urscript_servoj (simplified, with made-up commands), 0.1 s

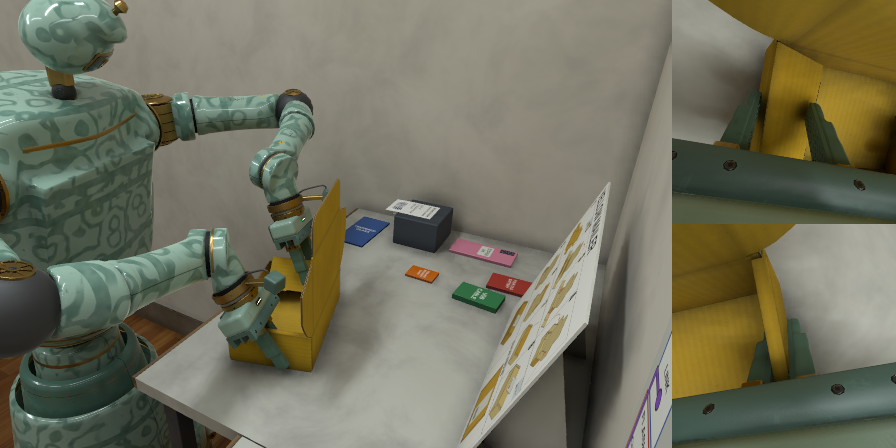R joints 101 31 -105 115 73 -88 114, 550 -97 798, 52 3 -85, 9 -100 2, 9. L joints 108 35 -102 117 91 -85 116, 526 101 840, 36 -11 -93, 6 -99 14, 44. Torso joints 199. Base. Camera 814 -658 1335, -27 86 -43, 95 30 1
right: servoj([1.7649, 0.5428, -1.8324, 2.0001, 1.2766, -1.5300, 1.9892])
right: rq_move(234)
left: servoj([1.8843, 0.6189, -1.7801, 2.0454, 1.5852, -1.4773, 2.0305])
left: rq_move(153)
set_torso([0.199])
set_base([0.000, 0.000, 0.0000])

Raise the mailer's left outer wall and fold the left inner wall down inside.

right: servoj([1.7292, 0.5264, -1.8567, 1.9881, 1.1971, -1.5294, 2.0160])
right: rq_move(239)
left: servoj([1.9054, 0.5243, -1.8661, 2.0224, 1.5108, -1.5674, 2.1799])
left: rq_move(159)
set_torso([0.197])
